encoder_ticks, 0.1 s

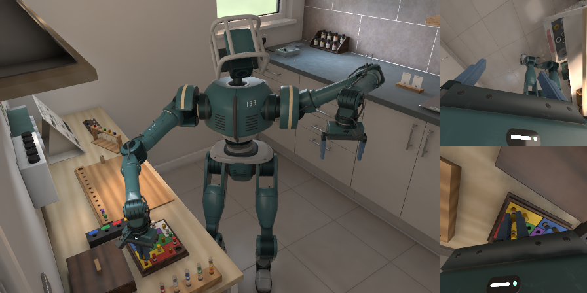R joints 71 32 -76 56 -106 84 33, 593 -281 71, 0 0 -100, -18 -98 0, 11. L joints -1 116 17 113 120 -93 28, 345 380 355, 0 0 -100, 0 -100 0, 110. Torso joints 382. Base. Camera 1408 141 1013, -85 -14 -51, -14 99 -4
2857,2415,1186,2689,845,3007,2427,11,2033,3368,2241,3332,3413,990,2366,110,382,0,0,2048

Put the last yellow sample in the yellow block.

2853,2412,1185,2683,844,3002,2424,8,2034,3368,2241,3332,3413,990,2366,110,382,0,0,2048
